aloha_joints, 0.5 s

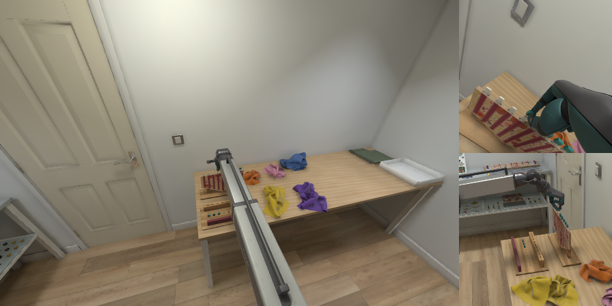R joints -1 93 252 -1 -52 1, 906 24 1042, 7 0 -100, 100 0 7, 0, tips 16 42 122, 16 59 122, 7 33 71, -7 29 64, -17 31 56. Torso joints 690. Base. Camera 42 150 1694, 83 -20 -51, -23 -97 0
[-0.013, 1.630, 0.252, -0.018, -0.910, 0.023, 0.00, 0.016, 0.042, 0.122, 0.016, 0.059, 0.122, 0.007, 0.033, 0.071, -0.007, 0.029, 0.064, -0.017, 0.031, 0.056, 0.690, 0.000, 0.000, 0.000]

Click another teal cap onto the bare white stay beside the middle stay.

[-0.015, 1.614, 0.251, -0.032, -0.894, 0.042, 0.00, 0.018, 0.056, 0.116, 0.018, 0.048, 0.118, 0.007, 0.033, 0.070, -0.008, 0.029, 0.063, -0.016, 0.031, 0.058, 0.690, 0.000, 0.000, 0.000]
